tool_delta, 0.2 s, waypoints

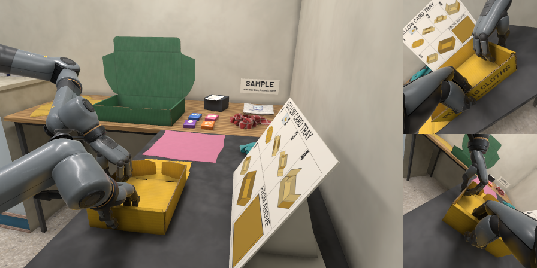R -195 418 524, 0 99 12, 15 -12 98, 14, tips 17 39 122, 25 68 124, 6 69 124, -15 69 120. L -242 407 668, -5 100 -1, -98 -5 21, 0, tips 17 -38 123, 24 -52 124, 6 -52 123, -13 -51 120. Base. Camera 444, 0 35 93, 100 -1 0

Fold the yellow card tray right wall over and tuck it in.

R499497500496500501487t503518492i499484495m500493498r500497499 L498500503500500500500t503476490i499513494m500503499r500504498 B500500500
